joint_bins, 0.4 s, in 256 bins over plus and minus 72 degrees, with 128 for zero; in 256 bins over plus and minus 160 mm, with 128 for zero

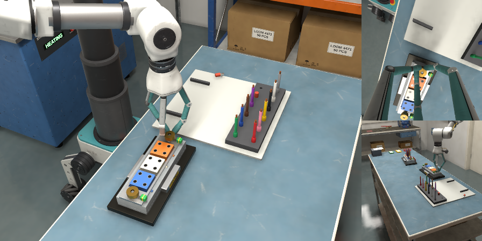R joints 44 60 -70 109 63 -77 54, 480 -325 66, 0 2 -100, 99 -11 -1, 9, tips 0 -7 196, 7 9 197, -7 -13 193. Torso joints 512. Base. Camera 868 -935 754, -37 64 -67, 89 46 -5

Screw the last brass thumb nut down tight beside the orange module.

128 128 129 128 128 127 134 48 128 129 128 130 127 128 128 128 128 128 128 128 128
